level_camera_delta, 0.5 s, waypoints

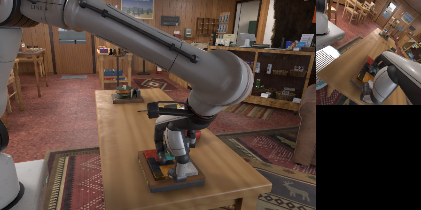R 35 328 490, -3 100 -1, -33 0 94, 25, tips 25 34 155, 24 98 157, 9 63 96, -14 58 84, -31 57 76. Base. Camera 361, 1 31 95, 100 -3 0

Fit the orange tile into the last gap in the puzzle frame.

R500465500500500499501t499499500i500501499m500500509r500500508l501499507 B500500500
